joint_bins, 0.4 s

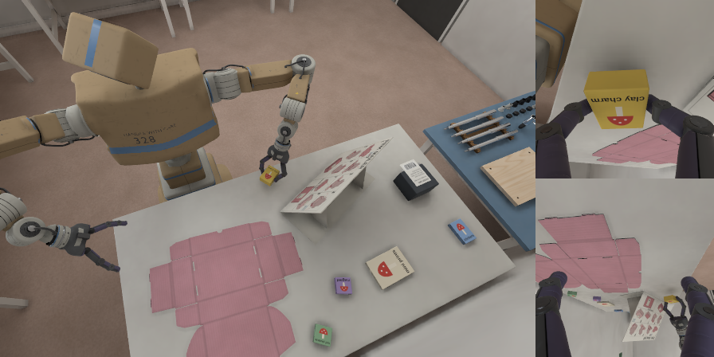R joints -38 131 33 110 -23 32 -4, 426 -226 170, 17 60 -78, -96 27 0, 126, tips 0 -74 146, 0 74 147. L joints 123 89 -122 132 -63 4 -12, 305 353 54, 24 -36 -90, 83 56 0, 48, tips 0 27 146, 0 -37 146. Torso joints 403. Base. Camera 801 117 1023, -44 20 -88, 37 93 2

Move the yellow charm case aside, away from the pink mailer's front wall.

128 128 128 128 128 128 128 255 128 128 128 128 128 128 110 132 118 111 146 122 103 68 128 128 128 128 128 128 128 128 128 128
